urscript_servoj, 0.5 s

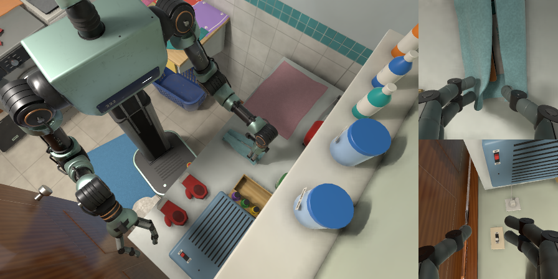R joints -4 12 137 7 -83 -81, 511 -260 1211, 77 0 -64, 0 100 0, 45, tips 0 -32 145, 12 31 146, -12 30 146. L joints 13 12 73 12 -86 -87, 482 333 905, 0 0 -100, -11 99 0, 34, tips 0 27 145, 12 -25 147, -12 -25 147. Torso joints 938. Base. Camera 617 -85 2033, -28 24 -93, 65 76 0
servoj([-0.0652, 0.2077, 2.3917, 0.1237, -1.4438, -1.4182]) # right
rq_move(163) # right
set_thumb([0.000, -0.032, 0.145]) # right
set_index([0.012, 0.031, 0.146]) # right
set_middle([-0.012, 0.030, 0.146]) # right
servoj([0.2200, 0.2164, 1.2827, 0.2069, -1.5052, -1.5209]) # left
rq_move(186) # left
set_thumb([0.000, 0.027, 0.145]) # left
set_index([0.012, -0.025, 0.147]) # left
set_middle([-0.012, -0.025, 0.147]) # left
set_torso([0.938])
set_base([0.000, 0.000, 0.0000])

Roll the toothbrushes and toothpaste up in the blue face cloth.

set_index([0.012, 0.031, 0.147]) # right
set_middle([-0.012, 0.031, 0.146]) # right
servoj([0.2161, 0.2184, 1.3147, 0.2000, -1.5337, -1.5055]) # left
rq_move(166) # left
set_thumb([0.000, 0.032, 0.145]) # left
set_index([0.012, -0.031, 0.147]) # left
set_middle([-0.012, -0.031, 0.146]) # left
set_base([0.000, 0.000, -0.0003])
